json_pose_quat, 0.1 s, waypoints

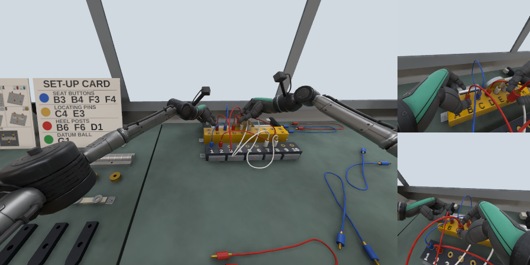R 687 -198 150, 1 70 -72, 100 -1 1, 3, tips 15 33 124, 16 58 126, 6 44 64, -10 42 57, -22 41 52. L 738 -104 100, 4 -69 -72, -100 1 -6, 14, tips 15 -26 125, 15 -67 126, 6 -43 72, -10 -40 65, -21 -40 59. Base. Camera 191 -5 431, 82 -4 -58, -4 -100 1
{"right": {"position": [0.687, -0.198, 0.150], "rotation": [0.262, -0.657, -0.654, -0.268], "gripper": 0.003, "thumb": [0.015, 0.033, 0.124], "index": [0.016, 0.058, 0.126], "middle": [0.006, 0.044, 0.064], "ring": [-0.010, 0.042, 0.057], "little": [-0.022, 0.041, 0.052]}, "left": {"position": [0.738, -0.104, 0.100], "rotation": [0.244, 0.647, -0.666, 0.280], "gripper": 0.014, "thumb": [0.015, -0.026, 0.125], "index": [0.015, -0.067, 0.126], "middle": [0.006, -0.043, 0.072], "ring": [-0.010, -0.040, 0.065], "little": [-0.021, -0.040, 0.059]}, "base": [0.000, 0.000, 0.000]}

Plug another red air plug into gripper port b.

{"right": {"position": [0.638, -0.162, 0.121], "rotation": [0.261, -0.657, -0.656, -0.265], "gripper": 0.000, "thumb": [0.016, 0.042, 0.122], "index": [0.017, 0.048, 0.122], "middle": [0.006, 0.045, 0.063], "ring": [-0.010, 0.043, 0.057], "little": [-0.022, 0.041, 0.051]}, "left": {"position": [0.676, -0.072, 0.146], "gripper": 0.015, "middle": [0.007, -0.043, 0.074], "little": [-0.022, -0.039, 0.059]}, "base": [0.000, 0.001, 0.000]}
